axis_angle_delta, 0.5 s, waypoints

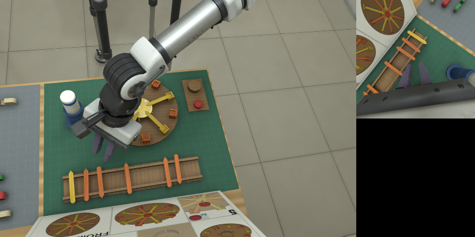R 754 -285 67, 22 -36 -91, -78 -63 6, 19. Camera 980 -266 694, -36 25 -90, 35 93 12

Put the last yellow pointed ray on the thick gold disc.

position: 3.9 -8.1 -1.0; rotation: 0.00 -0.13 0.99 41.0
